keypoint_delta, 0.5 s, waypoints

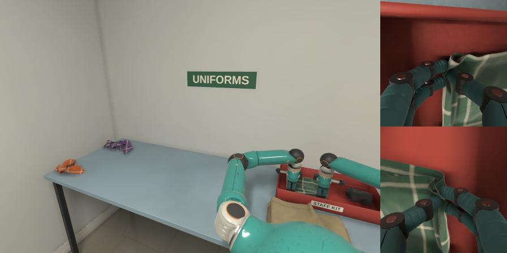R 657 698 917, 12 97 23, -45 26 -85, 0, tips 0 -10 145, 12 3 147, -12 7 146. L 533 701 975, 12 97 22, 45 -25 86, 0, tips 0 12 145, 12 -2 146, -12 -2 146. Base. Camera 735, -1 32 95, 100 3 0

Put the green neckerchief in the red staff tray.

R500501500500500497500499497t500511495i500490496m500492496 L500500500499500497499500497t500488495i500510495m500508496 B500500500
